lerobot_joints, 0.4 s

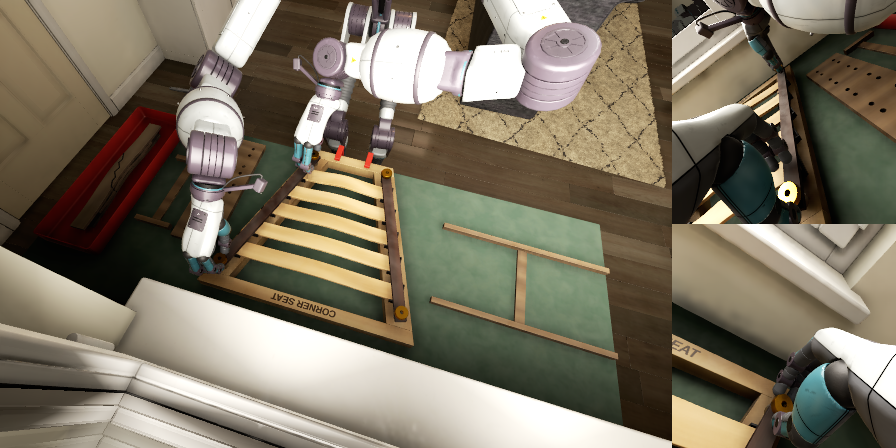R joints 79 26 -34 85 21 -83 38, 920 -216 81, 1 0 -100, 98 -19 1, 19, tips 20 36 152, 34 75 154, 9 77 155. L joints 120 24 -106 126 41 -83 102, 580 -85 84, 0 0 -100, -99 13 0, 51, tips 18 -19 153, 33 -91 154, 9 -91 154. Torso joints 371. Base. Camera 1154 88 789, -47 -7 -88, -21 98 3
{"right_j1.pos": 78.8, "right_j2.pos": 25.9, "right_j3.pos": -34.2, "right_j4.pos": 85.0, "right_j5.pos": 21.3, "right_j6.pos": -83.1, "right_j7.pos": 37.8, "right_grip.pos": 16, "right_thumb_x.pos": 20.0, "right_thumb_y.pos": 36.3, "right_thumb_z.pos": 151.8, "right_index_x.pos": 33.5, "right_index_y.pos": 75.3, "right_index_z.pos": 154.1, "right_middle_x.pos": 9.5, "right_middle_y.pos": 76.5, "right_middle_z.pos": 154.5, "left_j1.pos": 120.0, "left_j2.pos": 24.4, "left_j3.pos": -106.2, "left_j4.pos": 126.4, "left_j5.pos": 41.3, "left_j6.pos": -83.5, "left_j7.pos": 102.1, "left_grip.pos": 43, "left_thumb_x.pos": 18.1, "left_thumb_y.pos": -18.8, "left_thumb_z.pos": 153.4, "left_index_x.pos": 33.4, "left_index_y.pos": -90.6, "left_index_z.pos": 154.3, "left_middle_x.pos": 8.6, "left_middle_y.pos": -90.6, "left_middle_z.pos": 154.2, "t1.pos": 370.7, "forward.pos": 0.0, "left.pos": 0.0, "turn_left.pos": 0.0}

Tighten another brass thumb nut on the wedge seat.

{"right_j1.pos": 78.9, "right_j2.pos": 25.8, "right_j3.pos": -34.2, "right_j4.pos": 85.1, "right_j5.pos": 21.3, "right_j6.pos": -83.5, "right_j7.pos": 37.9, "right_grip.pos": 16, "right_thumb_x.pos": 19.1, "right_thumb_y.pos": 35.2, "right_thumb_z.pos": 151.9, "right_index_x.pos": 33.7, "right_index_y.pos": 76.5, "right_index_z.pos": 154.3, "right_middle_x.pos": 9.4, "right_middle_y.pos": 77.6, "right_middle_z.pos": 154.7, "left_j1.pos": 120.1, "left_j2.pos": 26.0, "left_j3.pos": -106.3, "left_j4.pos": 126.1, "left_j5.pos": 41.1, "left_j6.pos": -82.3, "left_j7.pos": 100.7, "left_grip.pos": 30, "left_thumb_x.pos": 20.5, "left_thumb_y.pos": -33.3, "left_thumb_z.pos": 152.5, "left_index_x.pos": 33.4, "left_index_y.pos": -91.1, "left_index_z.pos": 154.2, "left_middle_x.pos": 8.5, "left_middle_y.pos": -90.1, "left_middle_z.pos": 154.1, "t1.pos": 370.7, "forward.pos": 0.1, "left.pos": -0.1, "turn_left.pos": 0.0}
